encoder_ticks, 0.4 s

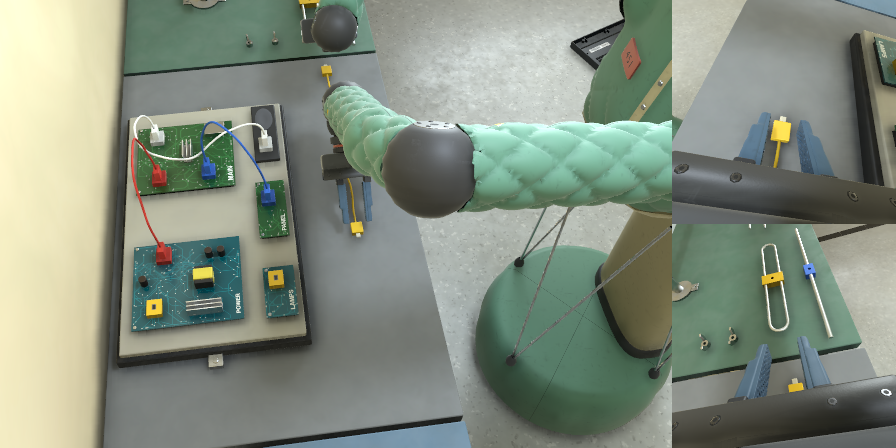R joints 115 48 -133 120 72 -108 -23, 655 -408 97, 1 -77 -64, -100 -1 0, 32. L joints 106 9 -127 106 97 -104 -1, 651 54 36, 0 77 -64, 100 0 0, 32. Torso joints 637. Base. Camera 786 827 1131, -7 -57 -82, -99 13 -1
3354,2599,536,3419,2869,823,1786,32,3258,2155,607,3253,3152,868,2038,32,637,0,0,2048

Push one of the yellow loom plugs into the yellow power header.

3355,2599,536,3420,2869,823,1786,32,3240,2151,601,3245,3139,874,2044,32,638,0,0,2048
